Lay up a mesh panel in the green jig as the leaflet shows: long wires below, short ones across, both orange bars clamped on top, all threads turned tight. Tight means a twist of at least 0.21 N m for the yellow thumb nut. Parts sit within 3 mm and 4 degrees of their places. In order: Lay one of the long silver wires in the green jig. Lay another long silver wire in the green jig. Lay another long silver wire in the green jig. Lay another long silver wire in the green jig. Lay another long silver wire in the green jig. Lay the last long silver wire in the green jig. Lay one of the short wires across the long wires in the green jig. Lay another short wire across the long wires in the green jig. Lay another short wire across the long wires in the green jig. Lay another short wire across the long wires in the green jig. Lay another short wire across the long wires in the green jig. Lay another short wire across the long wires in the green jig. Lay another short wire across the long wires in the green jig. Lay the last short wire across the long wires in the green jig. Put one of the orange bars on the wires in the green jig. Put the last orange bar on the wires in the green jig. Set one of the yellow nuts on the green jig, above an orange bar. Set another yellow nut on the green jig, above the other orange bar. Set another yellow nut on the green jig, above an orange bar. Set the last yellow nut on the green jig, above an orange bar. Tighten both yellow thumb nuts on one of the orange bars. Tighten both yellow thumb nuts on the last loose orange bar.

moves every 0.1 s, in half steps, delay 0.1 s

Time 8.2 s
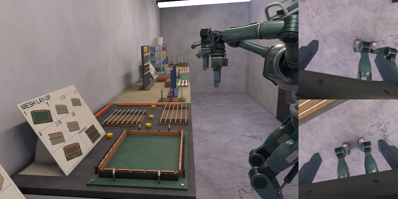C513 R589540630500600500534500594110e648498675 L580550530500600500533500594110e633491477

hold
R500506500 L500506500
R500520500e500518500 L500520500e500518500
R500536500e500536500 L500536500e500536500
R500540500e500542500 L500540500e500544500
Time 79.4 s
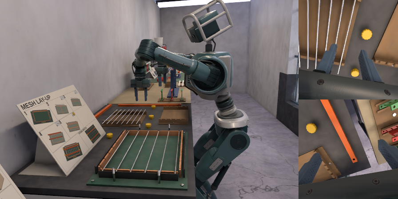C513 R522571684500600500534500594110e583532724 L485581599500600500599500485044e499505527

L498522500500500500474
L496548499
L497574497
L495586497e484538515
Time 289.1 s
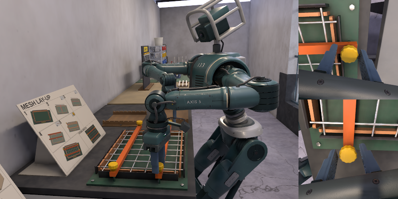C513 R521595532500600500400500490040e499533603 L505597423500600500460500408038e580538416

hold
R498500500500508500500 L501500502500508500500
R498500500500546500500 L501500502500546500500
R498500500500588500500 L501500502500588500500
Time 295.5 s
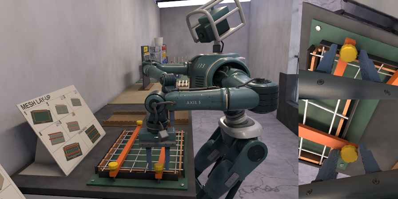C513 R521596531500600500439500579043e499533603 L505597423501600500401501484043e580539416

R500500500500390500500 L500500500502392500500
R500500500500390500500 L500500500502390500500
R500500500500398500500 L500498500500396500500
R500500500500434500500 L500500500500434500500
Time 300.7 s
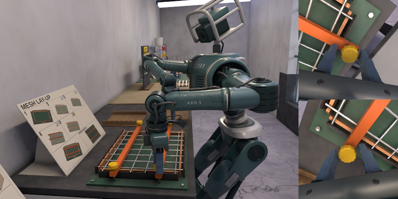C513 R521596532500600500427500431043e500525602 L505597423500600501525501403043e580538416

R500500498498394500500 L500502500500394500500
R500500498498392500500 L500500500500390500500
R500500500500390500500 L500500500502390500500
R500500500500390500500 L500500500502390500500
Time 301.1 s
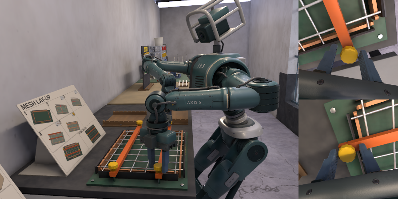C513 R521596531500600500488500401043e500527602 L505597423500600500582500442043e580538416

R500500500500388500500 L500500498500390500500
R500500500500390500500 L500500500500390500500
R500500500500390500500 L500500500502390500500
R500500500498392500500 L500500500502392500500
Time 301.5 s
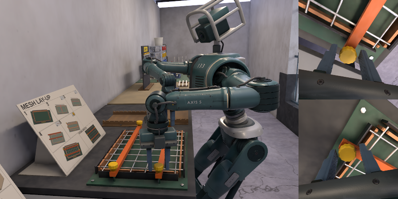C513 R521596531500600500566500425043e499529602 L505597423499600500598501521043e580538416

R500500500498392500500 L500500500500390500500
R500500500500390500500 L500500500500390498500
R500500500500390500500 L500500500502390500500
R500500500500388500500 L500500500502388500500
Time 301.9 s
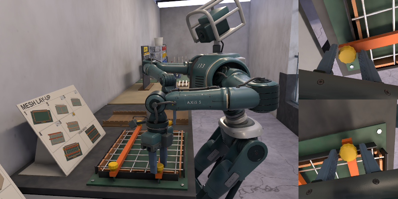C513 R521596531500600500600500507043e499531603 L505597423500600500542501591043e580538416

R500500502500390500500 L500500500500390500500
R500500500500390500500 L500500500500390500500
R500500500500390500500 L500500500502392500500
R500500500500390500500 L500500500502392500500
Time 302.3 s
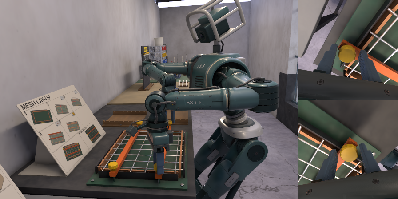C513 R521596531500600500563500578043e499532603 L505597423500600499462500593043e580538416

R500500500500390500500 L500500500502390500500
R500500500500390498500 L500500500500390500500
R500500500500390498500e500498500 L500500500500388500500
R500500500500390500500 L500500500502390500500
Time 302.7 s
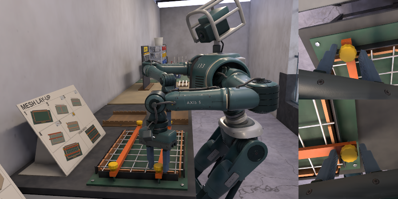C513 R521596532500600500486500599043e499533603 L505597423500600499406501535043e580539416

R500500500500390500500 L500500500502390500500
R500500500500390500500 L500500500500390500500
R500500500500388500500 L500502500500390500500
R500500500500390500500 L500500500502390500500
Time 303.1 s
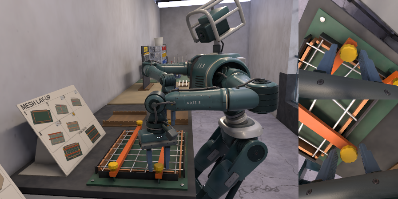C513 R521596532500600500418500557043e499533603 L505597423501600500410500456043e580539416

R500500500500390500500 L500500500502388500500
R500500500500398500500 L500500500500398500500
R500500500500434500500 L500500500500434500500
R500500500500476500500
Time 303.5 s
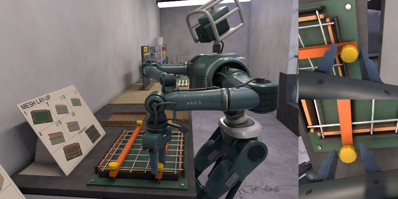C513 R521596532500600500400500492043e499534603 L505597423500600500459500409043e580539416

hold
hold
R500500500500502500460 L500500500500500500460
R500500500500502500460 L500500500500500500460
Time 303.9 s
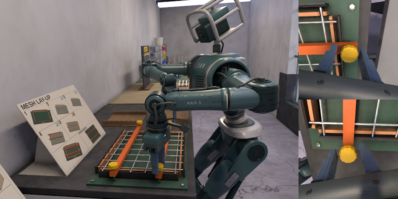C513 R521596532500600500400500490041e499534603 L505597423500600500460500408042e580539416

R500500500500500500460 L500500500500500500460
L500500502500500500466
hold
hold
R498500500500508500500 L501500502500508500500
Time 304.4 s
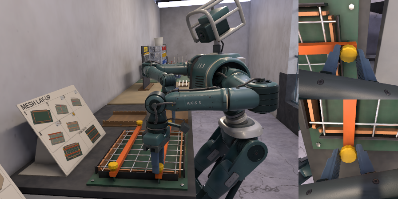C513 R521596532500600500400500490031e499534603 L505597422500600500460500408031e580539416

R498500500500542500500 L501500502500544500500
R498500500500580500500 L501500502500582500500
R498500500500600500500 L501500502500600500500
R500500500500604500500 L501500502498604500500
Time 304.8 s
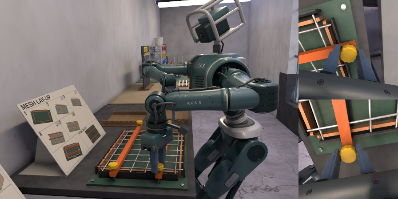C513 R521596532500600500402500520031e499534603 L505597422500600500435500424031e580539416

R500500500500602500500 L501500502498602500500
R500500500500602500500e500492500 L500500502498604500500
R500500498500602500500 L500500502500604500500
R500500498500602500500 L500500502500604500500
